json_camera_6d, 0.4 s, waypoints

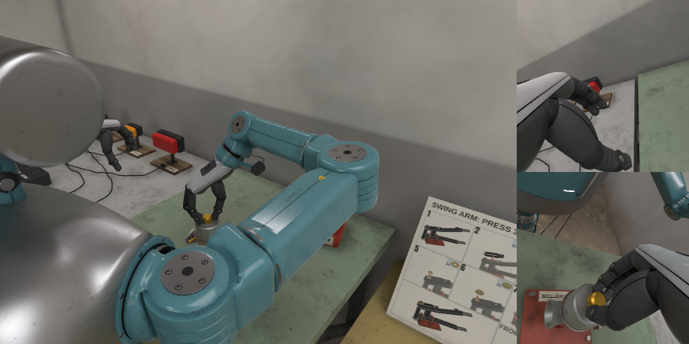R -117 101 841, 1 88 47, -97 12 -20, 17, tips 15 30 124, 21 63 126, 4 61 125. L -350 -42 963, 29 77 57, -17 62 -76, 70, tips 16 -4 124, 22 -89 125, 4 -89 125. Base. Camera 1460, 1 -88 -47
{"right": {"position": [-0.117, 0.101, 0.841], "rotation": [0.235, 0.455, -0.859, -0.972, 0.117, -0.204], "gripper": 0.017, "thumb": [0.015, 0.030, 0.124], "index": [0.021, 0.063, 0.126], "middle": [0.004, 0.061, 0.125]}, "left": {"position": [-0.350, -0.042, 0.963], "rotation": [0.942, -0.126, -0.310, -0.168, 0.624, -0.763], "gripper": 0.070, "thumb": [0.016, -0.004, 0.124], "index": [0.022, -0.089, 0.125], "middle": [0.004, -0.089, 0.125]}, "base": [0.000, 0.000, 0.000]}

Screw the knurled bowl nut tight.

{"right": {"position": [-0.118, 0.101, 0.841], "rotation": [-0.529, 0.401, -0.748, -0.849, -0.247, 0.467], "gripper": 0.001, "thumb": [0.017, 0.046, 0.119], "index": [0.020, 0.052, 0.122], "middle": [0.004, 0.058, 0.124]}, "left": {"position": [-0.350, -0.042, 0.963], "rotation": [0.943, -0.126, -0.309, -0.167, 0.624, -0.763], "gripper": 0.070, "thumb": [0.016, -0.003, 0.124], "index": [0.022, -0.089, 0.125], "middle": [0.004, -0.090, 0.125]}, "base": [0.000, 0.000, 0.000]}
